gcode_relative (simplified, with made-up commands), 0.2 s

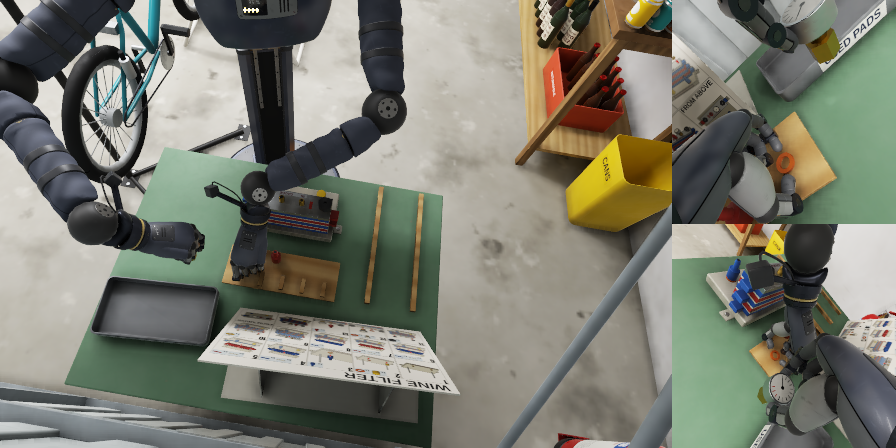R 511 -249 914, 0 0 -100, 0 100 0, 19, tips 15 24 124, 15 71 125, 6 45 63, -10 43 56, -22 42 51. L 523 -136 802, 0 0 -100, -91 42 0, 18, tips 17 -23 106, 17 -70 108, 7 -44 75, -10 -40 66, -22 -39 60. Camera 892 -66 1751, -41 16 -90, 21 97 8

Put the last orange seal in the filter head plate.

T1 G91 G1 X0.0 Y0.0 Z0.0 A0.0 B0.0 C0.0 S3.7
T2 G91 G1 X0.0 Y0.0 Z0.0 A0.0 B0.0 C0.0 S12.4
T2 M100 (thumb) 0.1 -4.7 0.0
T2 M100 (index) 0.0 4.7 -0.2
